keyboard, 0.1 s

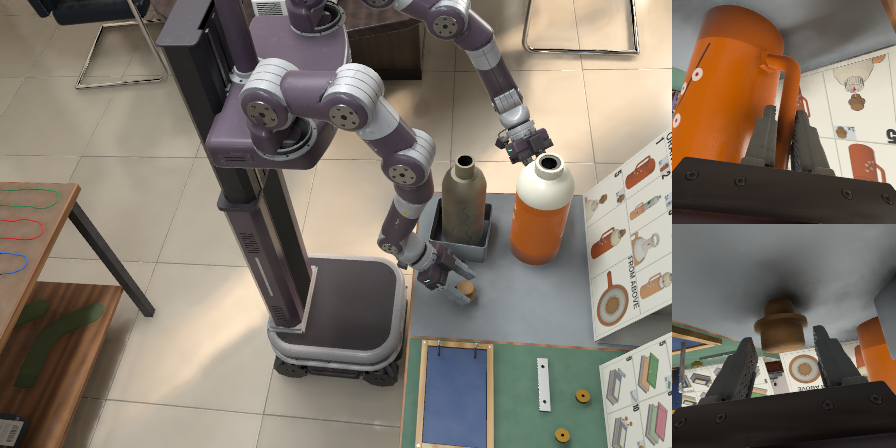R 132 1296 778, 70 67 -24, 31 1 95, 60. L 349 1213 1007, 35 62 -70, 89 1 45, 20. Base. Camera 1344, -11 79 61, 99 13 0

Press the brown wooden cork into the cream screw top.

R> d1 x32 L> x12
